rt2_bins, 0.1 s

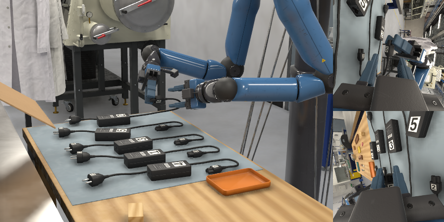R 442 34 987, 0 85 -52, 27 -51 -82, 22. L 359 77 998, 73 -62 -28, 6 -35 93, 44. Base. Camera 364 1771 1445, 1 -96 -28, -100 -1 0

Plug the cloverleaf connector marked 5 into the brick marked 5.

0 127 130 129 141 135 126 255 129 128 128 117 127 128 136 128 128 128
